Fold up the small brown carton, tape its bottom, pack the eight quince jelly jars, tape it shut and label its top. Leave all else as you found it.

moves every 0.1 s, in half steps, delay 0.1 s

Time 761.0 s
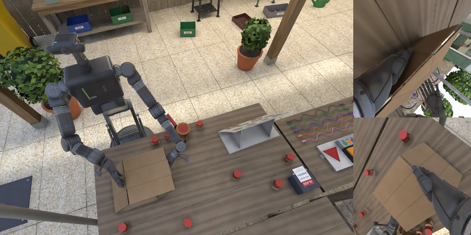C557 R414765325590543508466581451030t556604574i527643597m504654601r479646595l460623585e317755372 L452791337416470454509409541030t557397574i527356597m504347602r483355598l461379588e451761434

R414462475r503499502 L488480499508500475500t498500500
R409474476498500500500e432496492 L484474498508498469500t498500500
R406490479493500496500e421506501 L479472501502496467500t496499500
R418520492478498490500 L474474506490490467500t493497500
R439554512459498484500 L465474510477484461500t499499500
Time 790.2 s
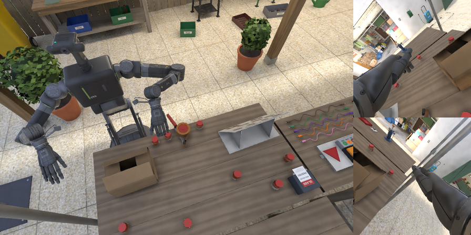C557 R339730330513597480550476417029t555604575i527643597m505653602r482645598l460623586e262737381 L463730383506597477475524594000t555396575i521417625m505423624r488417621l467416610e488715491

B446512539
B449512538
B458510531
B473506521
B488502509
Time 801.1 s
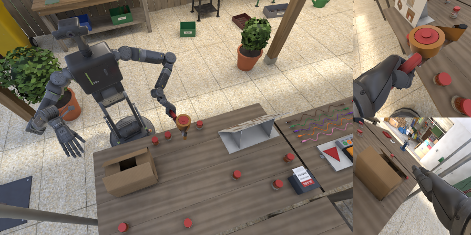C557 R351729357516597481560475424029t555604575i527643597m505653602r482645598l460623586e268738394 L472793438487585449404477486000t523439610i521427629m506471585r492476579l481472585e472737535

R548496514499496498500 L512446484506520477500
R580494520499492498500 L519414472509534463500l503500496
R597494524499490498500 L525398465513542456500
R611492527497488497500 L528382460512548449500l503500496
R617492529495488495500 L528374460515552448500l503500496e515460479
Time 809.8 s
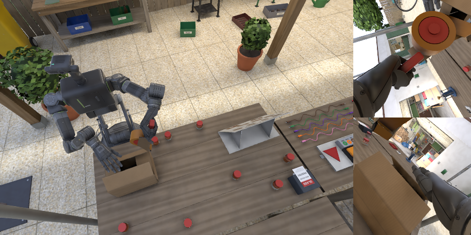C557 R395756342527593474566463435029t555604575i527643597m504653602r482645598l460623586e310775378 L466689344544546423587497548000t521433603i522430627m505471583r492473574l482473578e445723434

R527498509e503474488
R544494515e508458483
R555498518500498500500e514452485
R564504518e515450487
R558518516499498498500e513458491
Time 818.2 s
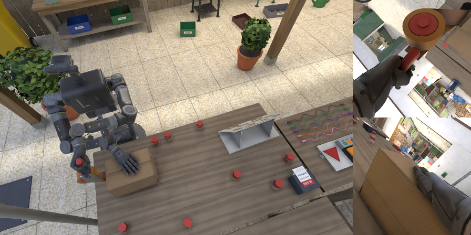C557 R413786346532590470565456438028t551605574i527643597m505654602r483645597l460623585e306777378 L384719315574519435567462564000t520429597i521424627m505470582r494472571l484474579e414731408

Rt498500502m500494506 L545466511496510509500t499487481
Ri499497505m500494507 L558480516492504523500
Rm500495506r500497504 L564498518493502529500
Rt499499501m500495505 L562504517490502531500t499487481
Rt501499501i500495505 L558508516491500527500i500517498
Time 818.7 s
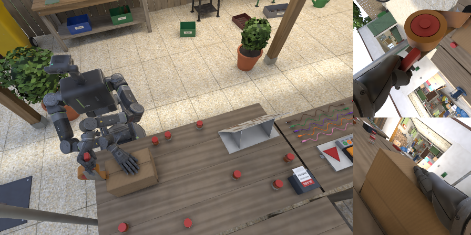C557 R413785346532590470565456438028t550606574i526643597m504653602r482645598l460623585e306777378 L395715318565529430576483563000t520428595i521424627m505470582r493471571l484474578e425737414

Rt502498501i500495506m500494506r501498502 L553510517492500523500t500487480i500516498e546530532
Ri500496505m500495504r501497503 L551510517496500517500i500515498
Ri500496504m500495504 L553510517497500514500t500488480
Rt501499501i500498502m500496503r500497502 L553510517497500512500i499514498
Rt503499501m500497502r500498502 L555510518497500512500
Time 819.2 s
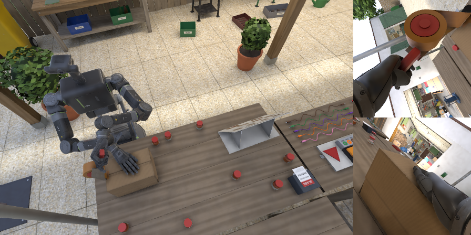C557 R413785346533589470565455438028t551604575i527642598m504653603r482644598l460623585e306777378 L407718322560536428577500564000t520428592i521424627m505470582r493471571l484474578e435743421

Rt502500501i500498501m500498501 L553514517498500510500
Rt501500500i500498501m500499500r501497503 L551516517498500510500
Ri500498501m500499499r501498502 L548516516496500509500
Rt500500499i500498501m500500498 L550516516496500509500
Rt499500499i500498501m500501497r501497503 L548516516496500509500t500488484i500513498
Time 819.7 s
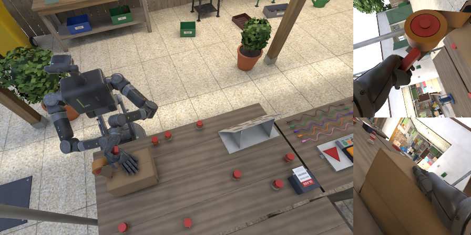C557 R413786346533590470565455438029t552605575i526644597m504654600r482645597l460623585e305777378 L420721326555540427576511564000t520428591i521425626m505470581r493471571l483474578e442749429

Rt500500499i501497501m500499499 L548516516496500509500
L542514514496500507500
Rm500499501r500497504 L536514511499500506500
Rt502499501i500498500m500499502r500497504 L527510509499500504500
Ri500497503m500499503r500496505 L517506504
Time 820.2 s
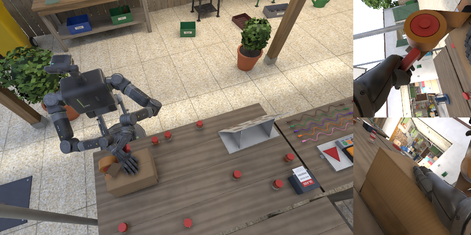C557 R413786346532590470565456438029t551605573i527644594m504655598r483646596l460624584e306777378 L430725330552543426574520564000t520428590i521426626m505470581r493471571l483474578e447754436

Rr500495506 L508502502
Rt501500501i500497504m500498503
Rt500500501i500497504m500498503l501499501
Rt499500501i500497504m500498504r500494506
Ri500497505r500494507l500499500
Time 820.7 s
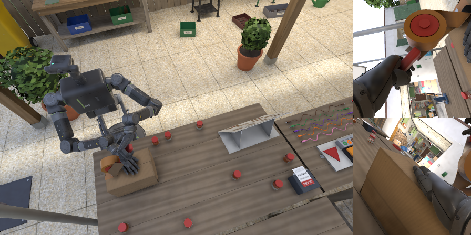C557 R413786346532590470565456438029t552605574i527644595m504655600r482646596l460623585e306777378 L431725330551543426574521564000t520428590i521426626m505470581r493471571l483474578e447754436

R496504499t498500501m501496505l500499501
R496490499506502508500t500499501m501497503l500499501
R492472508508504508500i500496504m501497504
R487456519510506511500t504499500i500497503m500498502e515468489
R474454539512504511500i500499501r500496504e509470488
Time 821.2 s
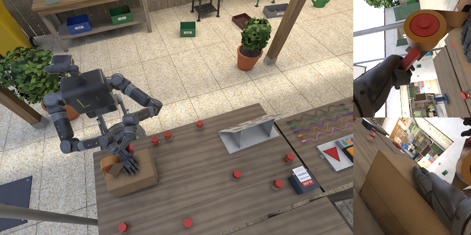C557 R412782348527592473565461435027t552604575i527640600m505652604r482641602l460622585e307774377 L432725330551544426574521564000t521428589i521426626m505470581r493471571l483474578e447754436

R464462553514502512500t503500499i500502498m500501499r500502498l500501500
R456474563513500514500i500503497m500502498r500504495 L495498503
R456478563513500514500r500504495
R454488561511500513500
R454502555510500511500m500500499
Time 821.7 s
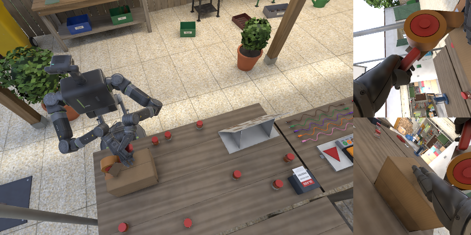C557 R402776362518597482568475431029t555604574i527643597m505653603r482644598l460623585e307772375 L431725330551544426574521564000t521428589i521426626m505470581r493471571l483474578e447754436

R461522542506500508500
R473538526m499500500
R484544515m500499500
R490538508502500500500m500501498
R493530504m500496504r500500501e489510502
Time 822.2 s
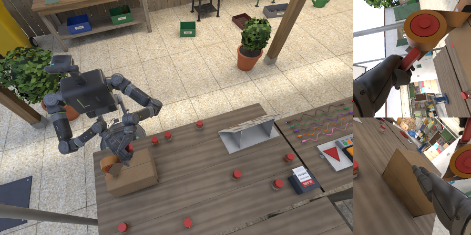C557 R396782369517597483568476431031t555604574i527645595m505656599r482646596l460623585e303777377 L431725330551543426574520564000t521428589i521426626m505470581r493471571l483474578e447754436

hold
R496520501m499495506
Rm499494506r500498502
Ri500497504m499494506r500497503
Ri500496505m499493506r500497504 L502500500499500496500
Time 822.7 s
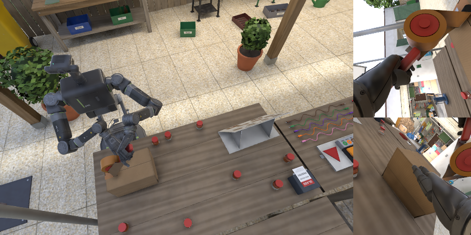C557 R396782369518597481568474431032t555604574i527646593m505657597r482647595l460623585e302777376 L431725330551544426574520564000t521428589i521426626m505470581r493471571l483474578e447754436

Ri500496506m499492507r500496504 L515502506
Ri499495507m499493506 L533504510500500498500
Ri499493508m499492508r499496504 L550508516502502500500
Rr500494506 L561512519502502500500
Rm500492509r500495505 L569512521502500500500
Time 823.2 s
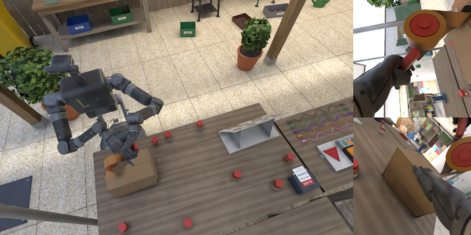C557 R396783369518597482568474431032t555604574i527646594m504656596r482647594l460623585e302777376 L440727333549546426574523563000t521428589i521426626m505470581r493472571l484474578e451755441

Ri500493508m500492510 L575514522501500502500t500489484
Rm500492510r500495505 L575518522501500502500t500489482
Ri500492508m500491510r500494506 L574518524500500502500
Ri499492509m500491511r500494507 L574518524500500502500t500490482i500512498
Ri499492509m500490511r500494507 L575520522499500504500
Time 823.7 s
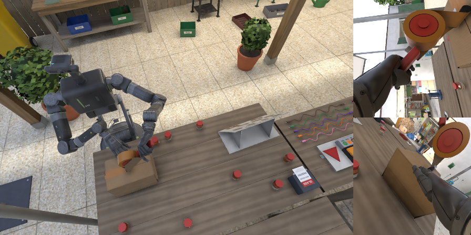C557 R396782369518597481568474431031t555604574i527645595m504656598r482646595l460623585e302777376 L458730339546548425572529563000t521428587i521427625m505470581r493472571l484474578e455757451

R496518499i499492509m500490511r500494507 L575522522499500504500t500491482
Ri499491509m500489512r500494507 L575522522499500504500
Rm500490511r500493508 L573520522500500502500
Rm500490511 L571522522500500502500
Rr500493508 L567522521498500501500t500491483
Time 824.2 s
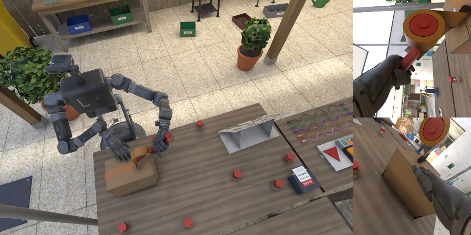C557 R396782369519596481568473432030t555604574i527643597m504655600r482645597l460623585e302777376 L476735344541551424569537562000t521429585i521429625m505470581r494472571l484474578e457758457

Ri499492508 L563520520498500501500
Rm500490511r500494507 L552516515500500500500t501491483e503498513
L539514510t501491483
Rm500489511 L519508505
Rm500489511r500495506 L506506501502500492500
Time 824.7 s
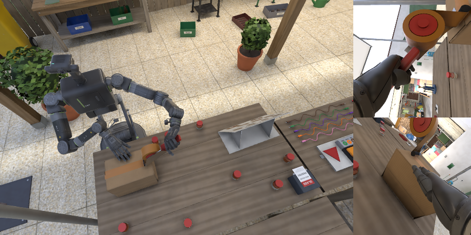C557 R396782369519596481568473432029t555604574i527643597m504654601r482645598l460623585e302777376 L487738348538551423567543561000t521429584i521429625m505470581r494472571l484474578e457759459

hold
Rm500489512r500493507
Rr500495505
Ri499493508r500491508 L504504499
Rm500490511r500494505 L513504505502498492500
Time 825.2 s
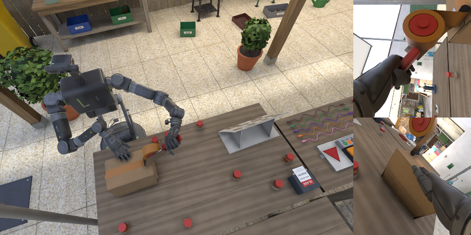C557 R396782369519596481568473432029t555604574i527643598m504654601r482644598l460623585e302777376 L488738348538551423566543561000t521429584i521429625m505470581r494472571l484474578e457759459

Ri499493507m500490510r500495504 L524506510501498494500
Ri499494506r500496504 L533510516501498496500
Rm500489511 L539510518501498496500
L540510520503496497500
Rr500495506 L535508517503496497500
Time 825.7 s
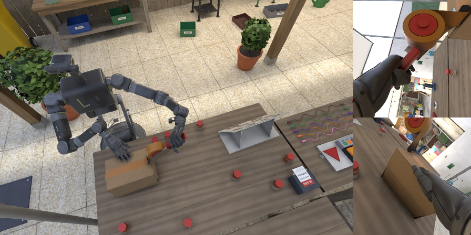C557 R396782369519596481568473432029t555604574i527643598m504654601r482644598l460623585e301777376 L495740352537552423564546562000t521429584i521429625m505470581r494472571l484474578e458759460

L529508515501498496500
Ri499494506r500496505 L518510509499500498500
Rm500488511 L509506506497498505500r500500498l501500498
Rr500496504 L501516502497498512500r500499498l502500497
Rm500487512 L498522501496500516500
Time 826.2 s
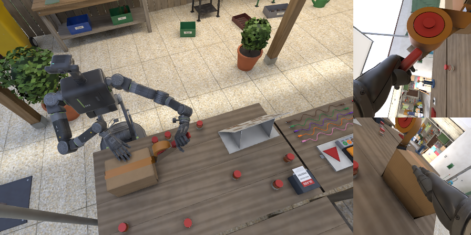C557 R396782369519596481568473432029t555604574i527643597m504654601r482645598l460623585e301777376 L500744354538552423562547563000t521430583i521431625m505470580r493470570l483474577e458760461

Ri499494506r500496504 L494518499496500516500r500499498l502501497
Rm500487513 L484510496497500514500r500499497l501501497
L483502496497500512500
Ri500495506 L484500496498500510500
L490498498
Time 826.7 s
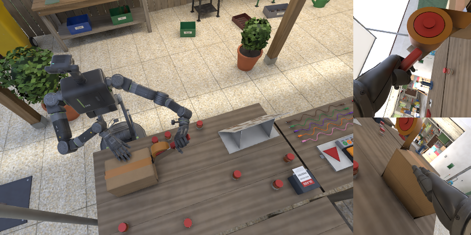C557 R396782369519596481568473432029t555604574i527643597m504654601r482645598l460623585e301777376 L498747354534552422558554561000t521430583i521431625m505470580r493470570l483474576e457764462

Rm500486514
Ri500495505r501496504
Ri500496505 L492498498
Rm500485514
Ri500496504 L492500498
Ri500495505m500485515 L492506498501498506500
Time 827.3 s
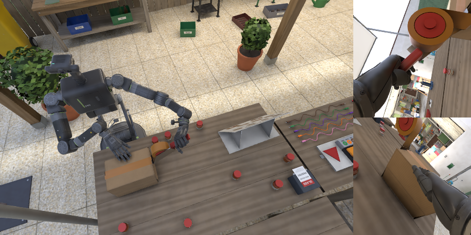C557 R396782369519596481568473431029t555604574i527643597m504654601r482645597l460623585e301777376 L498747354534552422558554561000t521430583i521431625m505470580r493470570l483474576e457764462

Ri500495505 L492514498500496508500
Ri500496504m501485514 L492522498500494510500
Ri500496503r501496504 L493524496499494512500
Ri500496503 L493524496499494512500
Ri500497502 L491520496
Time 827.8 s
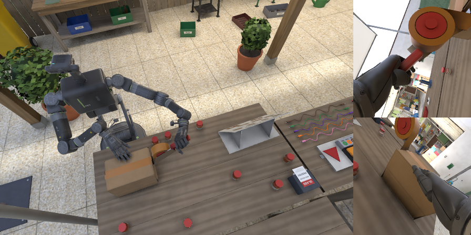C557 R396782369519596481567472432028t555604574i527642599m504653602r482643599l460623585e301777376 L498752354534554423554556563000t521431583i521432625m505471580r493470570l483474576e456767464

Ri500497501r501497504 L489512495500496508500r500499497
Ri500498500
Ri500499499r501497503
Ri500497501r501497503
Ri500498500 Lr500499497
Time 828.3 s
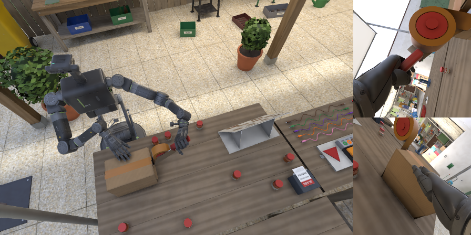C557 R396782369519596480567473431029t555604574i527643596m505654601r483645597l460623585e301778376 L498754354534554423553556563000t521431583i521432625m505471580r493469570l483474576e456767464

Ri500498501m500484515 L485492492500498502500e502496507
Ri500499501r500497504 L478482490503498497500
Ri500499502 L470472488504496493500
Ri500499503m500483516 L466468488504496491500
Rr500497503 L466466488505498489500
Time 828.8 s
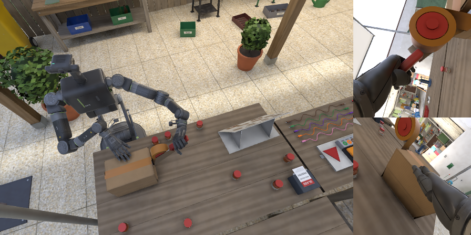C557 R396782369519596480567473431029t555604574i526643596m504654601r482645597l460623585e301777376 L495749353539553425557550565000t521431583i521432625m505471580r493469570l483474576e458764465

Rm501483516r501498502 L466466488505498487500
Rr501498503 L466466488505498489500
Ri501498503m501482517r501497504 L466466488503498488500
Rr501497503 L466468488503498488500
Rr501496504 L462468489505498487500
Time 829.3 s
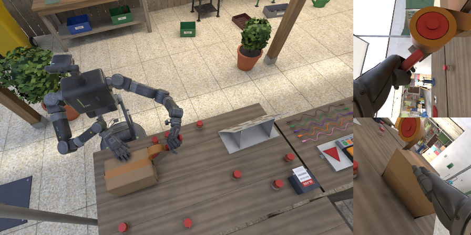C557 R396782369519596481567473431030t555604574i527643596m504655600r482645597l460623585e301777376 L489742351548550427565536567000t521431583i521432625m505471580r493469570l483474576e459760464

Ri500497504m501481517r501498503 L460470488505498487500
Ri500498503r501496504 L460470486506498485500
Rm501481518r501497503 L464474487505498487500
Rm501481518r501498502 L466478488504498491500
Rm501480518r501497503 L471482491503498495500
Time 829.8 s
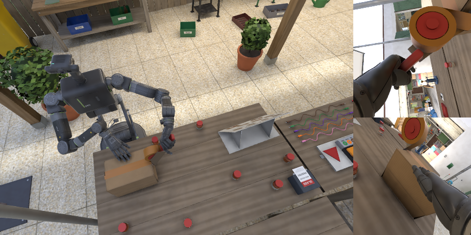C557 R396782369519596481567473431030t555604574i527644597m504654601r482645597l460623585e301777376 L482735349556545430569521569000t521431583i521432625m505471580r493469570l483474576e459756461

Rm501481517 L477486492501500496500
Rr501496504 L483490494
hold
Rm502480517
Ri501498502
hold
Rm502480518 L496494499
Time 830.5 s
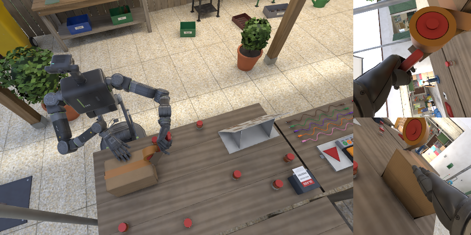C557 R396782369519596480567473431029t555604574i527643597m504654601r483644598l460623585e301777376 L480734348558543431571516569000t521431583i521432625m505471580r493469570l483474576e459755460

Ri500498502r500496504 L508488502501498506500
R498520501 L523476508499498504500
R498512500m501479518 L538460513500498500500
R501500496r500496505 L545446517
R503486495 L535432515
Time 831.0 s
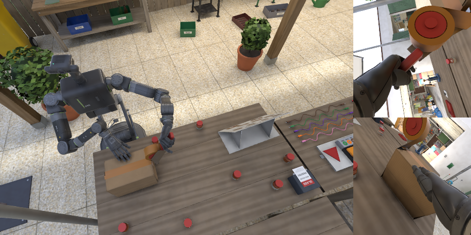C557 R396781368518596481568474431028t555604574i527642598m505652604r483643600l460623585e302776376 L487728350559542431570514570000t521431583i521432625m505471580r493469570l483474576e459751459

R506476493i499500500 L520420509
R506472493i500502498r500502498 L507412506499500506500
R499466498i500502498m501484511r500504496 L501412504
R477456511505498505500m500490507r500504496e500464484 L499422504
R453444523m500496503e479442468 L499434504
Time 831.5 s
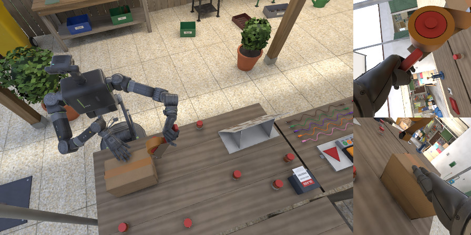C557 R396773368515598485569479430019t555604574i527643597m505632619r483644599l460623585e305771374 L491709351558543431570516569000t521431583i521432625m505471580r493469570l483474576e458740452

R433430529503500503500m499510493e460418455 L497450503501498504500
R426424531503500503500m499516488r500500499e453404456 L497464503
R431428530503500503500m499514489e453404464 L497480503499500504500
R441438529503500503500m500510491e457410473
R455454522m500506493e469430484
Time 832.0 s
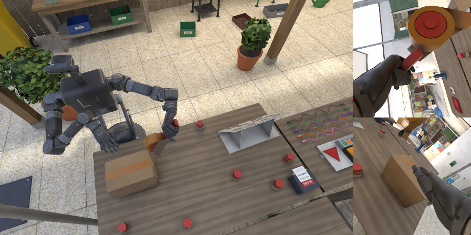C557 R380757375513598487569481430027t555604574i527643597m504649607r483645597l460623585e294749365 L491701351558543431570517570000t521431583i521432625m505471580r493469570l483474576e457735450

R470468515e480458491
R482484508502498500500
Rm500501499 L496496501
R498498501
hold
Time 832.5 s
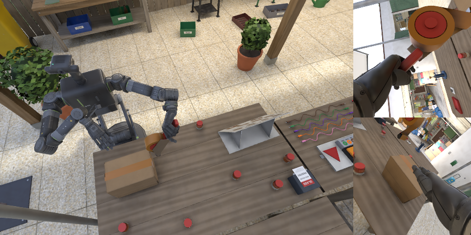C557 R377753377512599488570483431029t555604574i527643597m504653602r483645597l460623585e291744364 L491702351558543431570517570000t521431583i521432625m505471580r493469570l483474576e457735449

hold
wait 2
L493496502
hold
L493496502
hold
